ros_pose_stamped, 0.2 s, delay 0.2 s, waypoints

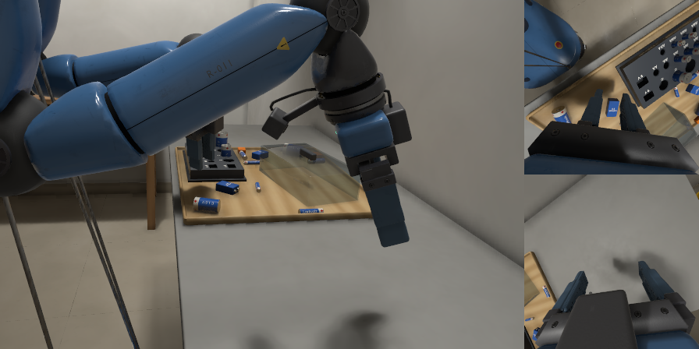R 472 -221 938, 41 -1 -91, -29 -95 -12, 94. L 309 235 859, 8 27 -96, 65 71 26, 33. Base. Camera 224 -622 1121, 23 92 -32, 97 -22 7
right_pose: {position: {x: 0.4720, y: -0.2211, z: 0.9381}, orientation: {x: -0.965, y: 0.155, z: -0.210, w: 0.029}}
right_gripper: {position: 0.0940}
left_pose: {position: {x: 0.3086, y: 0.2354, z: 0.8586}, orientation: {x: -0.351, y: -0.925, z: -0.143, w: 0.011}}
left_gripper: {position: 0.0328}
base: {forward: 0.0000, left: 0.0000, turn_left: 0.000}

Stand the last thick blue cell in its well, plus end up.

right_pose: {position: {x: 0.4720, y: -0.2209, z: 0.9384}, orientation: {x: -0.965, y: 0.155, z: -0.211, w: 0.029}}
left_pose: {position: {x: 0.2953, y: 0.1569, z: 0.8576}, orientation: {x: -0.224, y: -0.961, z: -0.010, w: -0.164}}
base: {forward: 0.0003, left: -0.0004, turn_left: 0.000}
